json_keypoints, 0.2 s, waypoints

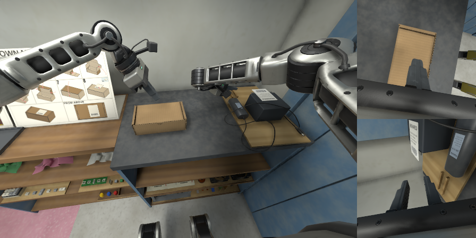R 583 -332 943, 25 -91 -32, -19 28 -94, 30. L 496 23 969, 0 -47 -88, -100 0 0, 0. Base. Camera 120 -10 1234, 69 -9 -72, -13 -99 0
{"right": {"points": [553.3, -221.9, 981.6, 587.5, -338.7, 966.7, 578.0, -324.7, 919.4]}, "left": {"points": [496.0, 79.6, 1074.8, 486.4, 23.3, 968.7, 506.4, 23.4, 968.8]}, "base": [0.0, 0.0, 0.000]}

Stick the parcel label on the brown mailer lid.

{"right": {"points": [577.4, -224.1, 968.2, 584.2, -346.3, 961.6, 581.8, -333.5, 913.0]}, "left": {"points": [496.2, 79.5, 1074.8, 486.6, 23.2, 968.8, 506.6, 23.2, 968.8]}, "base": [-0.1, 0.0, 0.000]}
